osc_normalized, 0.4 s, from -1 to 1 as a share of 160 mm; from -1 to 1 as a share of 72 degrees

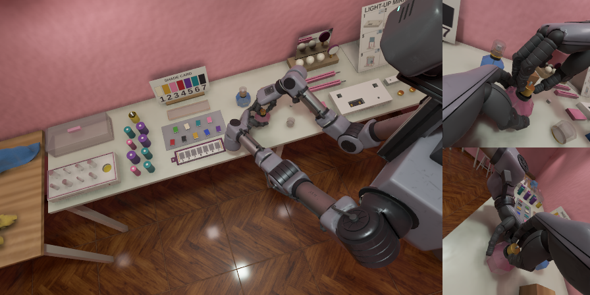R 567 -99 87, 6 8 -99, 60 80 10, 21, tips 14 29 124, 22 65 125, 5 64 125, -11 40 62, -27 38 56. L 570 -99 37, -41 -78 -47, -89 46 0, 61, tips 15 -8 124, 24 -85 126, 5 -84 125, -12 -43 55, -28 -40 51. Base. Camera 164 462 1148, 36 -26 -90, -72 -69 -9

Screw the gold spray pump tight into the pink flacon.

[0.001, 0.001, 0.002, 0.004, 0.003, 0.544, 0.48, 0.006, -0.017, 0.000, 0.001, 0.014, 0.003, 0.000, 0.006, 0.008, 0.000, 0.000, 0.024, 0.000, 0.000, 0.025, 0.000, 0.000, 0.000, 0.000, 0.000, 0.000, 0.04, 0.000, 0.000, 0.000, 0.000, 0.000, 0.000, 0.000, 0.000, 0.008, 0.000, 0.000, 0.000, 0.000, 0.000, 0.000, 0.000, 0.000, 0.000]
